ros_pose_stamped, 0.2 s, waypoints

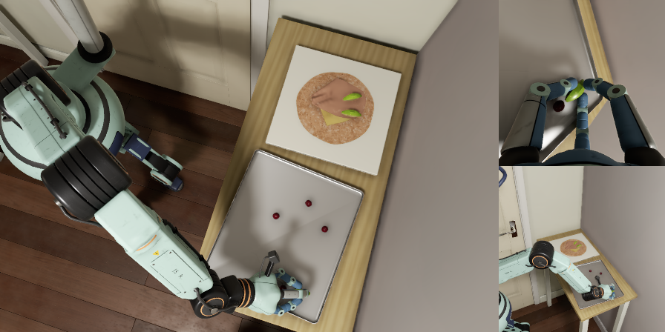R 687 1 23, 68 45 -58, 72 -58 39, 15, tips 0 -17 146, 10 6 147, -15 10 146. Base. Camera 567 -29 1036, -15 20 -97, 82 58 0
pose: {position: {x: 0.6865, y: 0.0005, z: 0.0230}, orientation: {x: -0.761, y: -0.460, z: -0.458, w: 0.020}}
gripper: {position: 0.0149}
thumb: {thumb_x: 0.0000, thumb_y: -0.0167, thumb_z: 0.1465}
index: {index_x: 0.0097, index_y: 0.0056, index_z: 0.1468}
middle: {middle_x: -0.0154, middle_y: 0.0101, middle_z: 0.1463}
base: {forward: 0.0000, left: 0.0000, turn_left: 0.000}

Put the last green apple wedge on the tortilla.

pose: {position: {x: 0.6865, y: 0.0005, z: 0.0269}, orientation: {x: -0.761, y: -0.460, z: -0.457, w: 0.020}}
gripper: {position: 0.0000}
thumb: {thumb_x: 0.0000, thumb_y: -0.0132, thumb_z: 0.1450}
index: {index_x: 0.0086, index_y: 0.0050, index_z: 0.1443}
middle: {middle_x: -0.0109, middle_y: 0.0061, middle_z: 0.1443}
